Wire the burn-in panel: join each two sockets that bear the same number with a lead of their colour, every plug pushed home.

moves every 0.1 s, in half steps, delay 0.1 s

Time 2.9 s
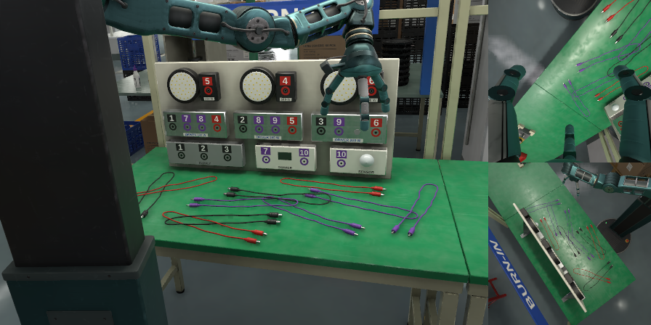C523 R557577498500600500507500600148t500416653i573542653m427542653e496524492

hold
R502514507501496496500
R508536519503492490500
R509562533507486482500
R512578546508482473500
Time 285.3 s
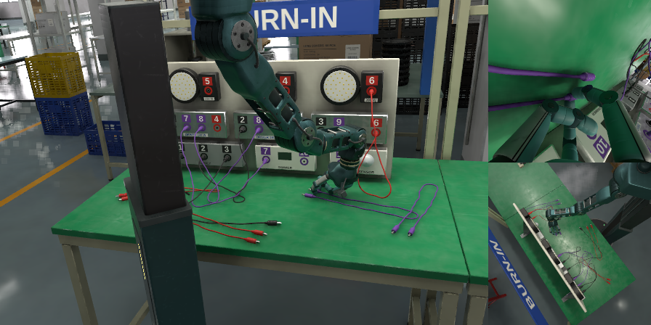C523 R546668579441570540442429540021t500530606i511507649m489506649e522595522

hold
hold
hold
R500490500
R500474500
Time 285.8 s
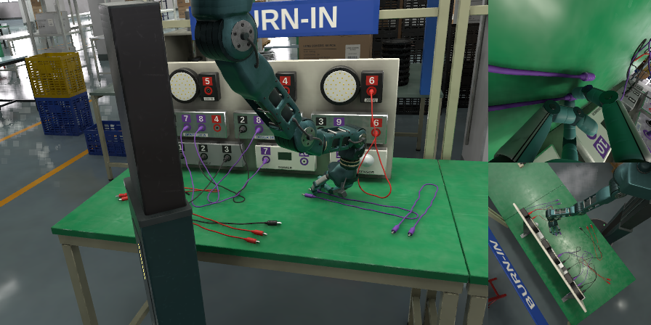C523 R546667579441570540442429540021t500530606i511507649m489506649e522595522

R500450500
R500438500
R498456499
R498484499
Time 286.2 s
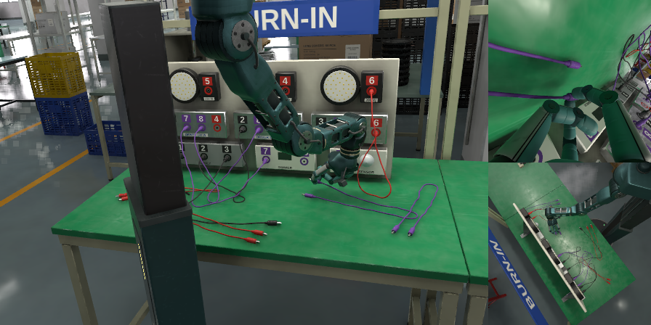C523 R546658579442571540442429540020t500530606i511506649m489506649e520597520

hold
hold
hold
hold
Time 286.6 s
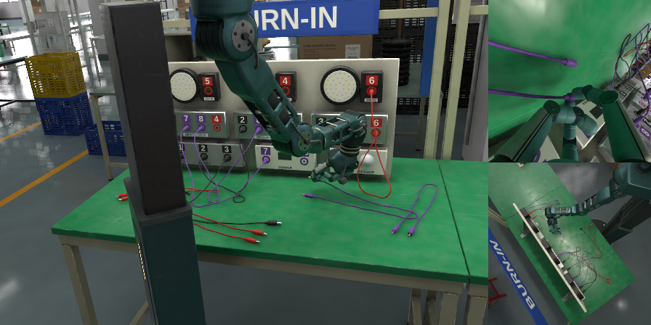C523 R546657579441570540442429540020t500530606i511506649m489506649e520597520

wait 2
R501490483500516500500
R499478463502532501500
R500470446500548503500
R501464442500558503500
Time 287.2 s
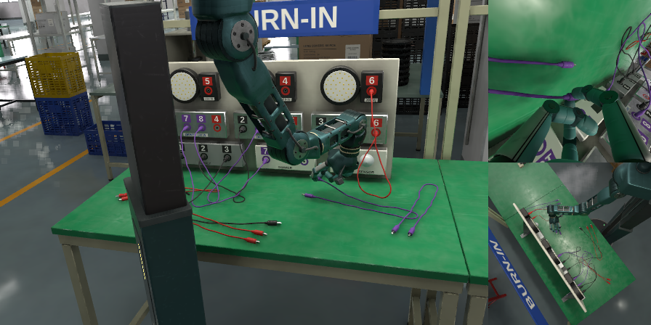C523 R546654575448570549449429548020t500530606i511506649m489506649e517601515

R506468451499562502500
R512474469499564502500
R523482490496564499500
R532490508493562499500
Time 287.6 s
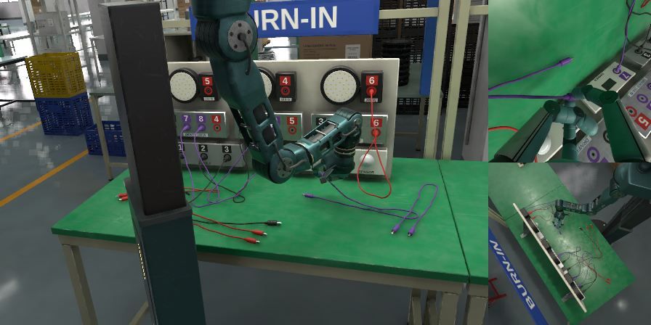C523 R550647566479571567480430568020t500530606i511506649m489506649e505608503

R543496529488562498500
R551500546486560499500
R552504560487554500500
R547504566490546500500
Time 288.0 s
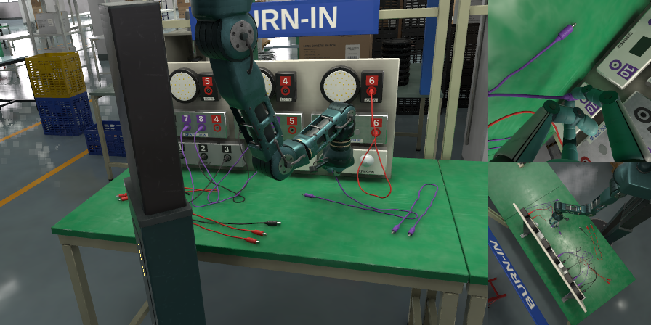C523 R561647575508577563511436576020t500530606i511506649m489506649e509605510

R535502562493530499500
R524500550497514500500
R514500534
R507498521500502500500
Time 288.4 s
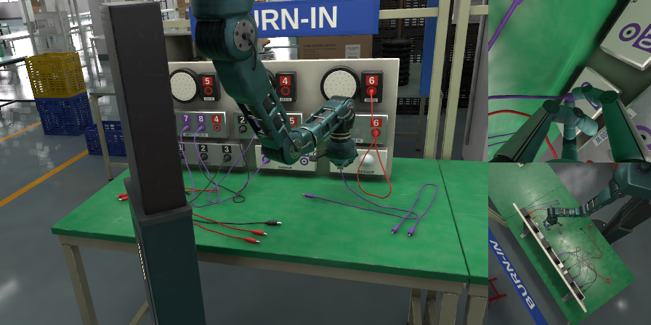C523 R567648585517579559522439576020t500530606i511506649m489506649e514600519

R502500510
hold
hold
hold
hold
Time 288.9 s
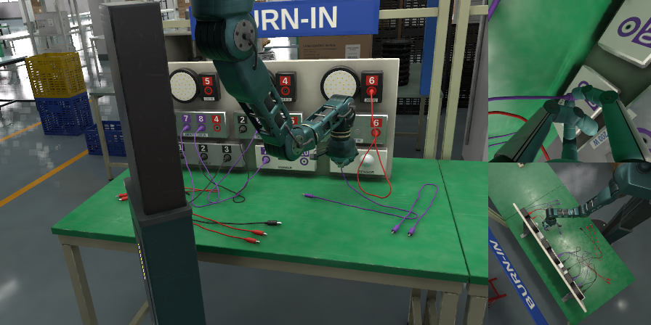C523 R567648587517579559523439576020t500530606i511506649m489506649e515600520

R497506503
R495514509
R494518511500502500500
R495516509
R497512507
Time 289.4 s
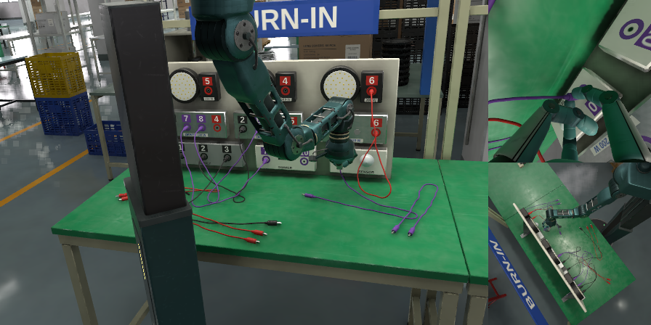C523 R566650588518579559523439576020t500530606i511506649m489506649e515600520

R499506504
R499502504
R501500506
R502500507
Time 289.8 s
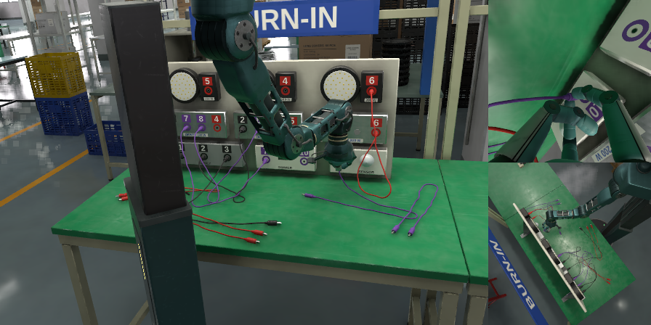C523 R566652590518579559523439576020t500530606i511506649m489506649e515599521

R502500507
R502500507
R504498508
R504498508
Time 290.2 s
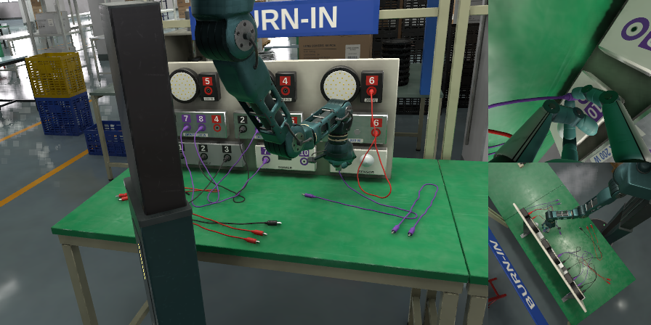C523 R566652591518579559523439576020t500530606i511506649m489506649e515599522

R502500507
R501500506
R501498506
hold
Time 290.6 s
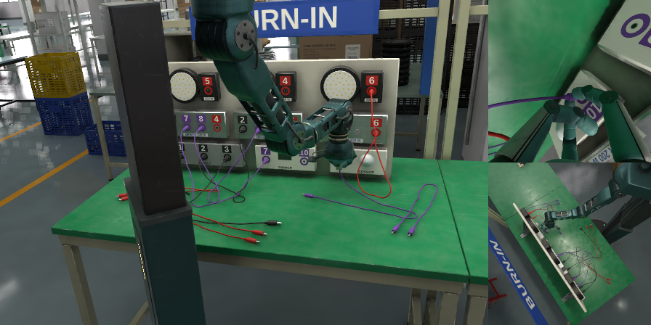C523 R567652592518579558524439576020t500530606i511506649m489506649e516598523

R501500506500500500500
hold
hold
hold
